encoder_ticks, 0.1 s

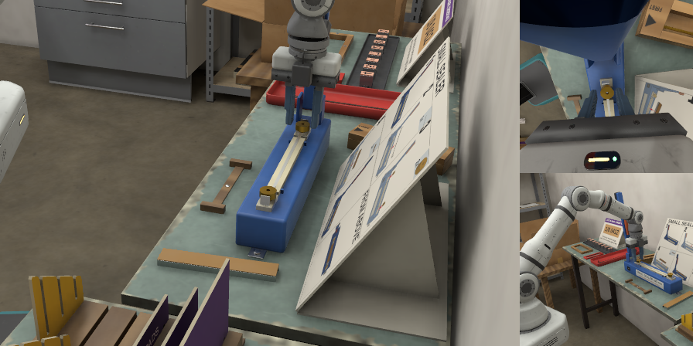R joints 7 45 75 0 60 -76, 702 -74 92, -1 0 -100, 93 -36 -1, 34. Torso joints 443. Base. Camera 506 -1198 592, 10 88 -47, 100 -9 4
2123,2560,2906,2048,2730,1188,34,443,0,0,2048

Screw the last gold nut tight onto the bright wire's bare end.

2126,2564,2910,2054,2721,1181,0,443,0,0,2048
